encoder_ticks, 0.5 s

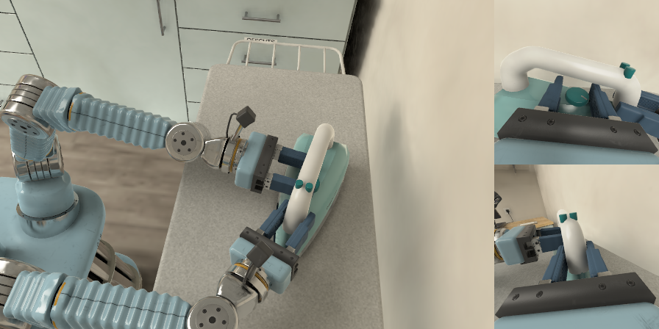R joints -13 37 -21 54 83 65 86, 714 -79 965, 48 88 0, 88 -48 6, 35. L joints -62 42 -57 73 58 1 136, 735 -1 970, 98 -18 -8, -18 -98 0, 48. Torso joints 240. Camera 661 -471 1574, -5 63 -78, 99 11 2
1895,2468,1812,2665,2989,2784,3025,35,1347,2521,1395,2875,2710,2062,3596,48,240

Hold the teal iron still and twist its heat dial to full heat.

1894,2465,1811,2671,2987,2780,3025,31,1274,2639,1194,2863,2790,2123,3682,37,239
